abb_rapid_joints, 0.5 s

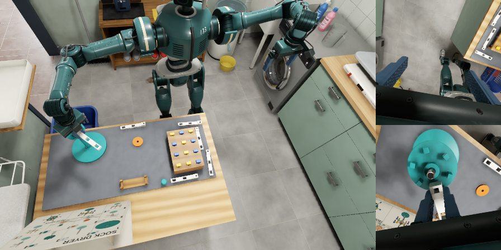R joints 55 86 -47 79 -94 97 134, 381 -598 233, 0 1 -100, -61 79 0, 19. L joints 139 53 -110 93 120 -109 39, 414 301 463, 0 0 -100, 0 -100 0, 110. Torso joints 481. Base. Camera 898 -322 1070, -44 21 -87, 31 95 7
T_ROB_R: MoveAbsJ [55.1,85.7,-47.4,78.7,-93.6,97.0,133.9], vmax, fine, tool0;
T_ROB_R: g_MoveTo 19.0;
T_ROB_L: MoveAbsJ [139.0,53.1,-109.7,92.5,119.7,-109.2,39.3], vmax, fine, tool0;
T_ROB_L: g_MoveTo 110.0;
Set_torso [480.5];
Set_base [0.0,0.0,0.0];

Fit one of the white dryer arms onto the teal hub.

T_ROB_R: MoveAbsJ [54.2,85.9,-47.9,78.8,-93.2,95.6,134.0], vmax, fine, tool0;
T_ROB_R: g_MoveTo 31.0;
Set_base [0.0,0.1,0.0];
